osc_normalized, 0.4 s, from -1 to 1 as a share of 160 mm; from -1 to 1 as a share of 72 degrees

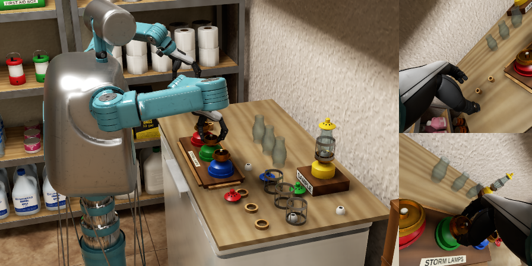R 433 -35 112, 2 0 -100, 89 -45 2, 43, tips 5 14 123, 22 72 125, 5 72 123. L 414 281 220, 0 0 -100, -100 9 0, 68, tips 15 -5 125, 21 -88 126, 4 -88 125. Base. Camera -38 -1675 957, 22 87 -44, 97 -26 -2

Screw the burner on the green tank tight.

[0.003, 0.002, 0.023, -0.001, 0.000, -0.030, 0.41, 0.000, 0.000, 0.000, 0.000, 0.000, 0.000, 0.000, 0.000, 0.000, 0.000, 0.000, 0.000, 0.000, 0.000, 0.000, -0.41, 0.000, 0.000, 0.000, 0.000, 0.000, 0.000, 0.000, 0.000, 0.000, 0.000, 0.000, 0.000]
